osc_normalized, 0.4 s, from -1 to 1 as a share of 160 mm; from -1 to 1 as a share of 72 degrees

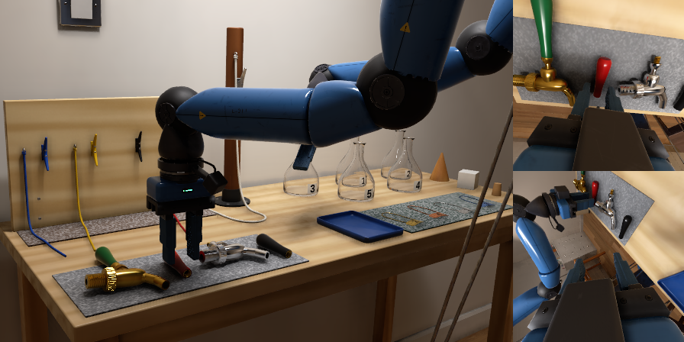R 449 127 169, -49 70 -53, 31 -43 -85, 55. L 407 396 36, 0 0 -100, -7 -100 0, 31. Camera -335 782 357, 80 -57 -22, -57 -82 3

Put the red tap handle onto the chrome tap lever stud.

[0.000, 0.000, 0.000, 0.000, 0.000, 0.000, -0.17, -0.003, 0.000, -0.125, 0.000, 0.000, 0.000, 0.35]
